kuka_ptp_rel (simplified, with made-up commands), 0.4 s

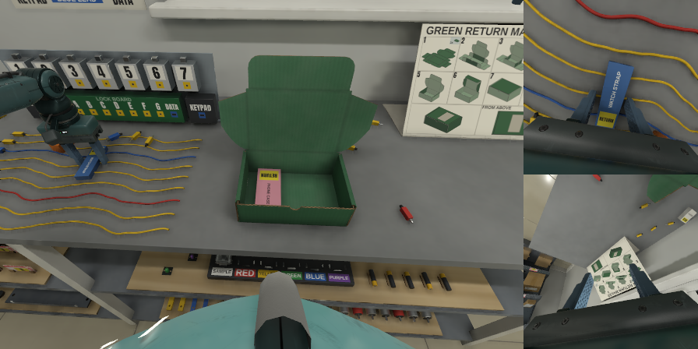R joints 138 51 -103 92 -89 104 -112, 490 -337 390, 43 -27 -86, 55 84 0, 65. L joints 89 49 -106 47 101 -78 5, 560 486 13, 0 -1 -100, -14 99 0, 51. Torso joints 255. Base. Head 3 46. Camera 110 5 444, 70 4 -71, 6 -100 0

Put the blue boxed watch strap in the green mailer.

L: PTP_REL {A1 -0.02, A2 -0.04, A3 0.00, A4 -0.05, A5 0.02, A6 -0.01, A7 -0.03}
L: GRIP(27.4)
